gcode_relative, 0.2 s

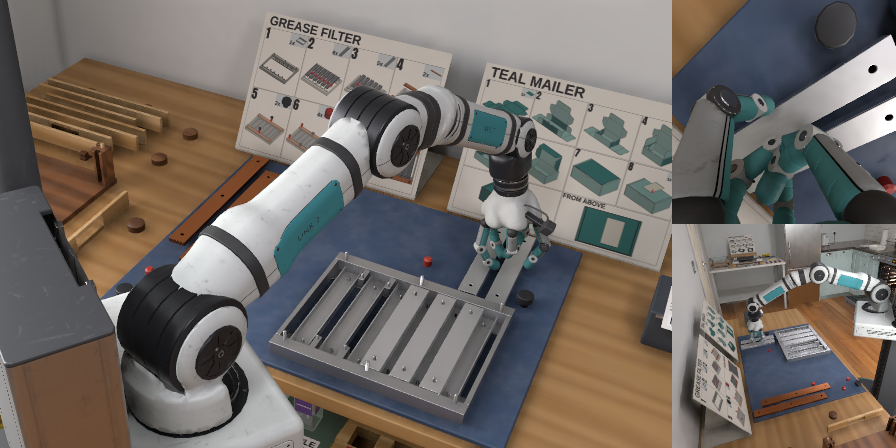R 758 195 838, 10 -14 -98, -56 81 -17, 44, tips 0 -29 146, -20 7 92, 18 25 146, -18 25 146, 14 4 119. Base. Camera -183 -720 1833, 42 69 -59, 87 -50 4

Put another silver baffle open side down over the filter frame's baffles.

G91 G1 X-0.4 Y0.8 Z-1.2 A0.0 B0.0 C0.0 S44.6
